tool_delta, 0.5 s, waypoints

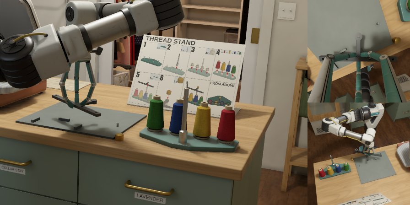R -225 429 1605, -1 100 0, 21 0 -98, 18, tips 0 -15 199, 11 5 199, -17 9 200. Base. Camera 1414, 1 25 97, 100 -6 0

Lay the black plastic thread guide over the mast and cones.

R585536460500501576485t500509497i485494494m516491494 B500500500
